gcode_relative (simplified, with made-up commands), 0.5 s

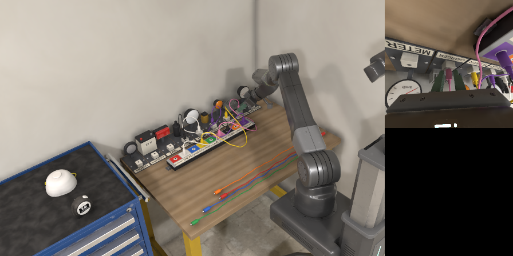R 764 -253 43, 59 35 -73, -50 87 0, 22. Base. Camera -547 873 1205, 68 -42 -59, -58 -81 -9

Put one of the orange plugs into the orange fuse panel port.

G91 G1 X-22.2 Y-13.7 Z56.4 A-2.2 B4.0 C2.8 S35.4
